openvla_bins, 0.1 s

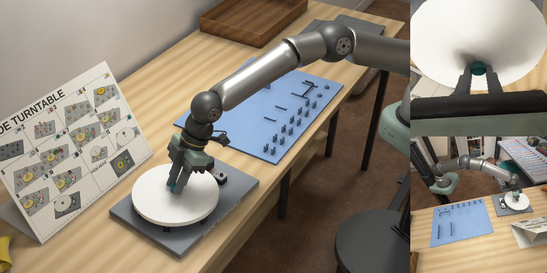R -76 123 1356, -36 86 38, 52 52 -68, 25. Base. Camera 1003, -1 -79 -61

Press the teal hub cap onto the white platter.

128 131 129 128 128 128 0 128 128 128
